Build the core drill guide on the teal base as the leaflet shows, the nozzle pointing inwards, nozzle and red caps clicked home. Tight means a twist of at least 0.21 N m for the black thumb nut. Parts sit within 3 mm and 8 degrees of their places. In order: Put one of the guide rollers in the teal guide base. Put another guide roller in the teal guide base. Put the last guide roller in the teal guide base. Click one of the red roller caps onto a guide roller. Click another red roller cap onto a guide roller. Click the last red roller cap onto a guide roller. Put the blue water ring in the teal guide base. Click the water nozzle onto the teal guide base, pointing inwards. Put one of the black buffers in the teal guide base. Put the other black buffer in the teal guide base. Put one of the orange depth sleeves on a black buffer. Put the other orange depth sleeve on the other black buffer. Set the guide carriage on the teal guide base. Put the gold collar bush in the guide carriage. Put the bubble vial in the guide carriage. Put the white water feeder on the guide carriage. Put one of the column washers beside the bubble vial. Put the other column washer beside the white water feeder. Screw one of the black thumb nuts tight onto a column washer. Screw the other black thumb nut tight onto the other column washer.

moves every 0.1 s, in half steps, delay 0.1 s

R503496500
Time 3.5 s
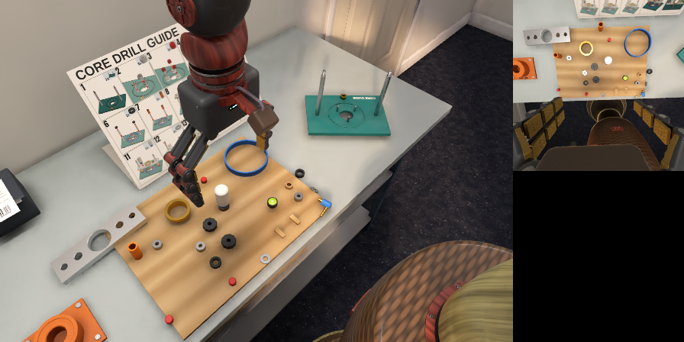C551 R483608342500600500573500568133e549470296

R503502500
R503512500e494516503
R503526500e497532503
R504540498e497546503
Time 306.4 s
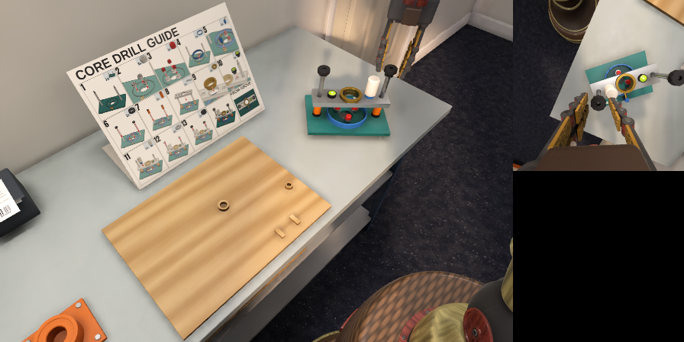C551 R578630440500600500403500526043e575520342

R500496497500500500478
hold
hold
hold
hold
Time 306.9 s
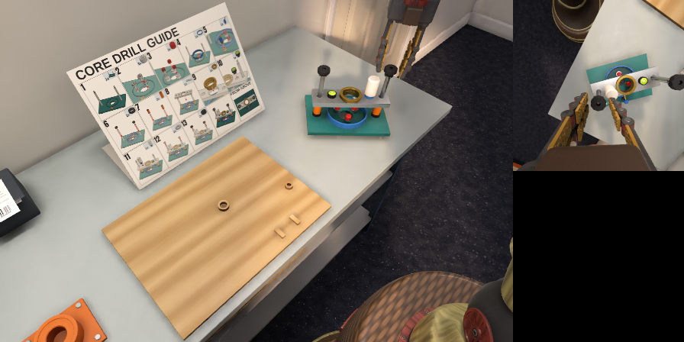C551 R578630440500600500403500526038e575520342

hold
hold
hold
R500496497500508500500
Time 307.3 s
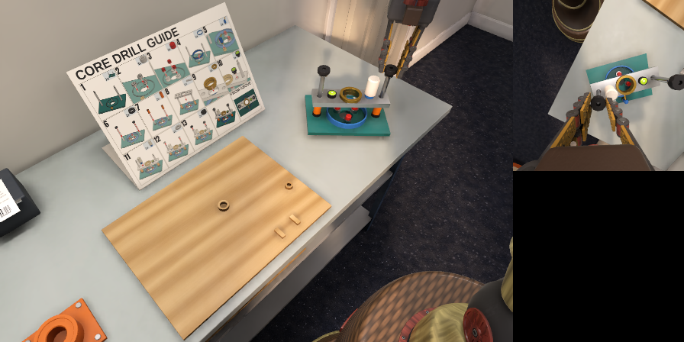C551 R578630440500600500403500526030e575520342

R500496497500546500500
R500496497501590501500
R500496497501612501500
R500496497500616500500
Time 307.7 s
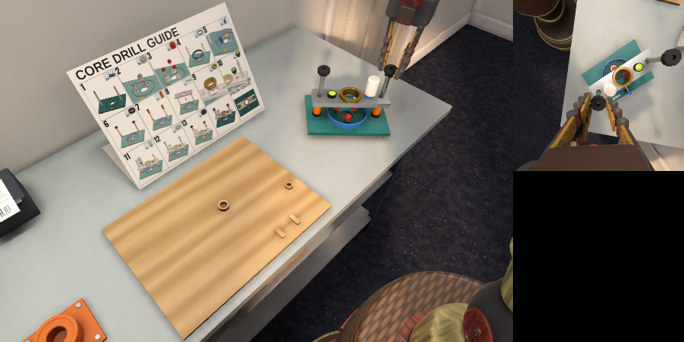C551 R578630440500600500429500571030e575520342

R500496497500616500500
R500496497500616500500
R500496497501618501500
R500496497501618501500
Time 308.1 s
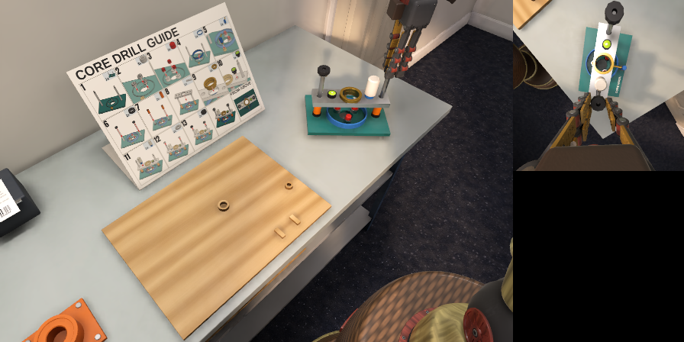C551 R578630440500600500504500600030e575520342

R500496497500616500500
R500496497500616500500
R500496497501618501500
R500496497501618501500
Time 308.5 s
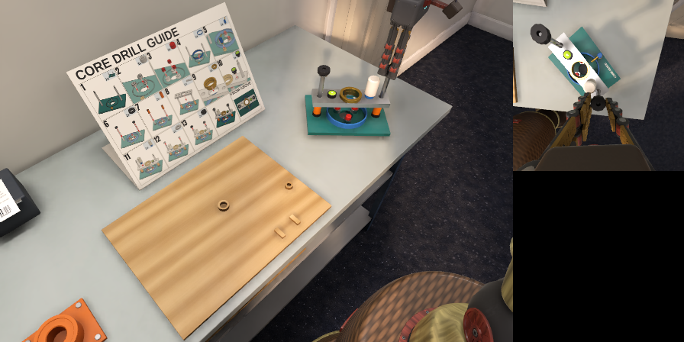C551 R578630440500600500577500564030e575520342

R500496497501616501500
R499496499500616500500
R499496499501616501500
R499496499501618501500
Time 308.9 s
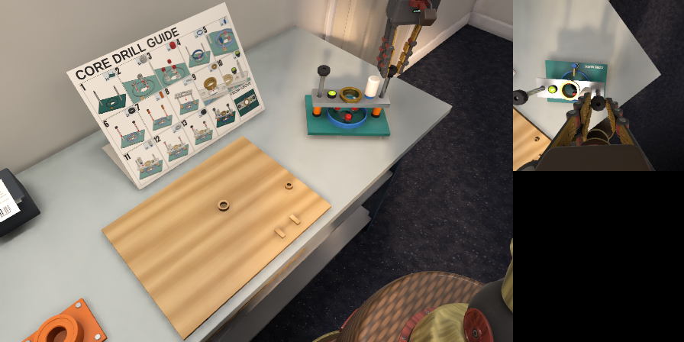C551 R578630440500600500599500486030e575520342

R499496499501618501500
R499496499501616501500
R499494499501616501500
R499494499501618501500
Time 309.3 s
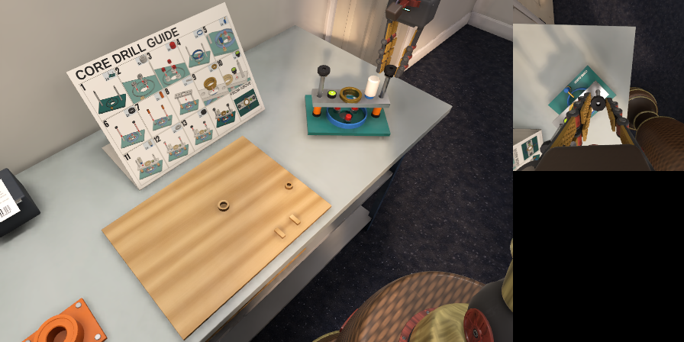C551 R578630440500600500557500418030e575520342

R499494499501618501500
R499494499503616500500
R500494497503616500500
R500494497501616501500
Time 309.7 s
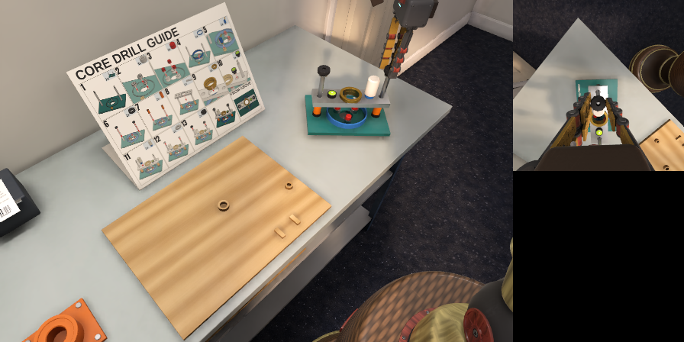C551 R578630440500600500477500403030e575520342

R500494497501618501500
R500494497503618500500
R500494497503616500500
R500494497500608500500
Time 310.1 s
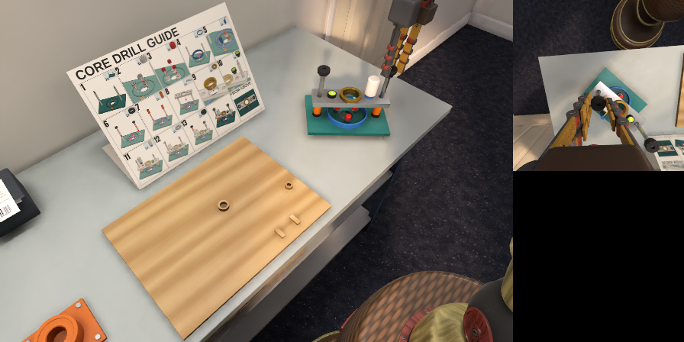C551 R578630440500600501408500460030e575520341

R500494497500570500500
R500494497500530500500
hold
hold
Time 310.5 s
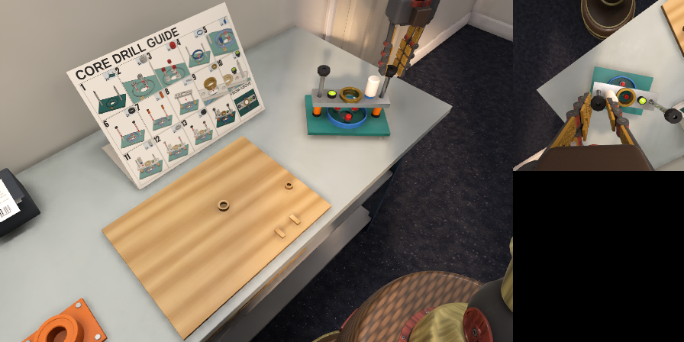C551 R578630440500600500402500482030e575520342

hold
hold
R500492497
hold
hold
R501492496500498500513
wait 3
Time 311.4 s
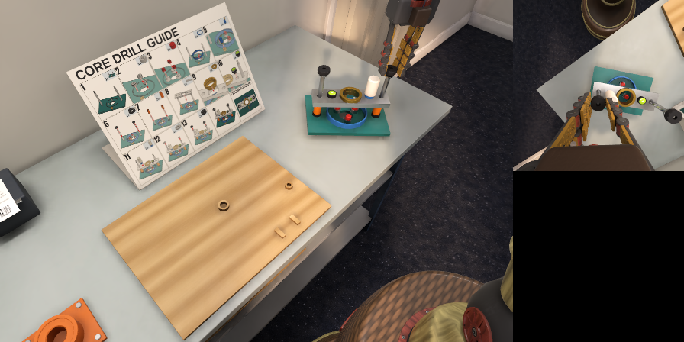C551 R578630440500600500402500481032e575520341

R500492497
hold
hold
hold
